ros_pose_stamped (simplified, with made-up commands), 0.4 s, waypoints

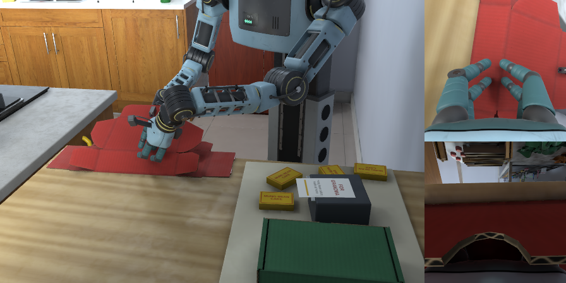R 508 -105 27, 80 56 -23, -57 82 1, 106, tips 17 -61 131, 19 62 131, -19 53 133, -19 -53 133. L 559 -32 55, 1 -64 -77, -63 -60 49, 13, tips 18 14 131, 19 -14 131, -19 -15 131, -19 19 132. Base. Camera 1214 876 616, -63 -64 -44, -70 72 -3
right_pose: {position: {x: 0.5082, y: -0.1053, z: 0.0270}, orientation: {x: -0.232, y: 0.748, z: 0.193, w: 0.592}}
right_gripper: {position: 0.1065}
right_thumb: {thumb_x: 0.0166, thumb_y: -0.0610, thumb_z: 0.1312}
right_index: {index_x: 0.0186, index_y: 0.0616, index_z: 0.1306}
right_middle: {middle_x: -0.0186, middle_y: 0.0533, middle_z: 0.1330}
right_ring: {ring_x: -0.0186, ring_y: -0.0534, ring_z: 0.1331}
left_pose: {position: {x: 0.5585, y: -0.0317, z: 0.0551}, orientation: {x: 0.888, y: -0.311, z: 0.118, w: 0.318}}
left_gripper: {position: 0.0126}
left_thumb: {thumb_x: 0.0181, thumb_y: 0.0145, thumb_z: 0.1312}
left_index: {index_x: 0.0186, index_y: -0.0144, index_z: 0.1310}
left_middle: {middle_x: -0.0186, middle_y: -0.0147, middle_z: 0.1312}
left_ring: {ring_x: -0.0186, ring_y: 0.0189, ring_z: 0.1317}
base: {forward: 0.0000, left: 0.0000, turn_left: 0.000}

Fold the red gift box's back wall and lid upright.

right_pose: {position: {x: 0.5078, y: -0.1060, z: 0.0170}, orientation: {x: -0.242, y: 0.751, z: 0.186, w: 0.586}}
right_gripper: {position: 0.1035}
right_thumb: {thumb_x: 0.0185, thumb_y: -0.0599, thumb_z: 0.1311}
right_index: {index_x: 0.0186, index_y: 0.0598, index_z: 0.1317}
right_middle: {middle_x: -0.0186, middle_y: 0.0594, middle_z: 0.1313}
right_ring: {ring_x: -0.0186, ring_y: -0.0602, ring_z: 0.1319}
left_pose: {position: {x: 0.5569, y: -0.0321, z: 0.0411}, orientation: {x: 0.889, y: -0.316, z: 0.121, w: 0.308}}
left_gripper: {position: 0.0130}
left_index: {index_x: 0.0186, index_y: -0.0140, index_z: 0.1310}
left_middle: {middle_x: -0.0186, middle_y: -0.0143, middle_z: 0.1310}
left_ring: {ring_x: -0.0186, ring_y: 0.0015, ring_z: 0.1284}
base: {forward: -0.0001, left: -0.0001, turn_left: 0.000}
